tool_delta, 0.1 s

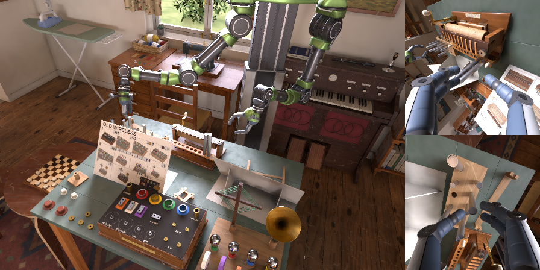R -400 914 1275, 0 100 4, 2 -4 100, 27, tips 0 -22 145, 12 21 147, -12 21 147. L 200 892 1145, -76 64 -5, 58 66 -48, 44, tips 0 31 145, 12 -31 147, -12 -30 147. Base. Camera 1133, 2 64 77, 100 -3 0

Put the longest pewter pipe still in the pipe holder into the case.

R497500504500500500501t500499500i500500500m500500500 L500500500500500500499t500500500i500501499m500500500 B500500500
